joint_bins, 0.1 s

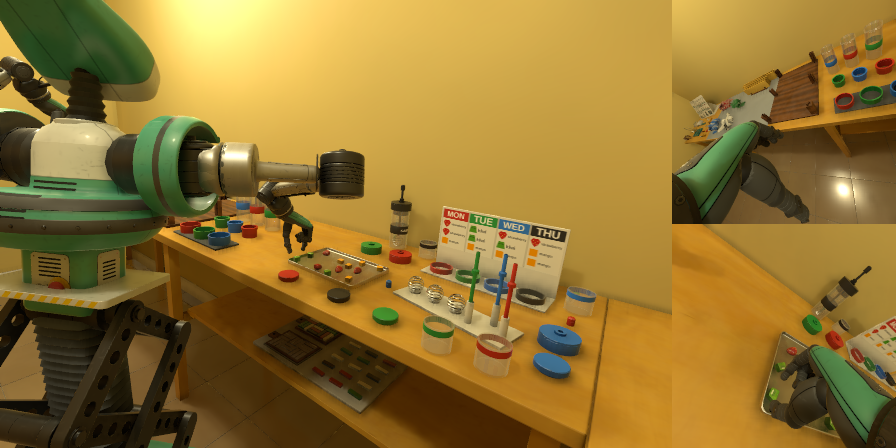R joints 99 78 -108 129 -138 82 -78, 443 -329 48, 0 1 -100, 73 -68 0, 20, tips 15 23 124, 15 71 125, 6 43 75, -10 41 66, -21 39 59. L joints -10 83 63 123 90 -98 26, 378 382 340, 0 0 -100, -100 0 0, 96, tips 15 12 123, 21 -106 124, 4 -106 125, -13 -107 122, -28 -104 102. Torso joints 233. Base. Camera -580 -591 408, 96 13 -25, 15 -99 5

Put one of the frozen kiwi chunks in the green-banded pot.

125 126 127 126 125 127 132 32 128 132 127 128 125 127 128 128 126 128 128 126 128 128 128 128 128 128 128 128 128 128 255 128 128 128 128 128 128 128 128 128 128 128 128 128 128 128 128 128 128 128
